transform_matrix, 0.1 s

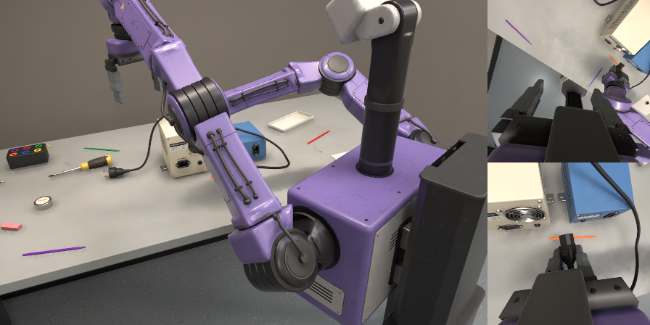R 554 -43 99, 31 -36 -88, -39 -89 23, 28. L 556 188 356, 0 0 -100, 0 -100 0, 94. Base. Camera -250 614 647, 64 -59 -49, -69 -72 -4
right matrix: 0.869 -0.388 0.307 0.554 -0.270 -0.892 -0.363 -0.043 0.415 0.233 -0.879 0.099; gripper: 0.028
left matrix: 1.000 0.000 0.001 0.556 0.000 -1.000 0.000 0.188 0.001 0.000 -1.000 0.356; gripper: 0.094
base: 0.000 0.000 0.000

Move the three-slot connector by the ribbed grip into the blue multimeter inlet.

right matrix: 0.901 -0.367 0.231 0.540 -0.201 -0.825 -0.529 -0.077 0.385 0.430 -0.817 0.089; gripper: 0.000
